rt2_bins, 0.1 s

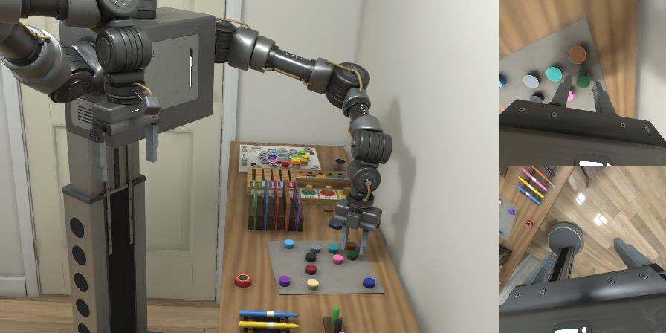R 361 -349 406, 0 0 -100, 0 -100 0, 110. L 554 257 36, 0 0 -100, 99 13 0, 40. Base. Camera 1106 -1029 833, -53 75 -39, 81 59 5

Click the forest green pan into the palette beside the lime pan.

0 128 128 128 128 128 128 0 128 128 126 128 128 128 162 128 128 128
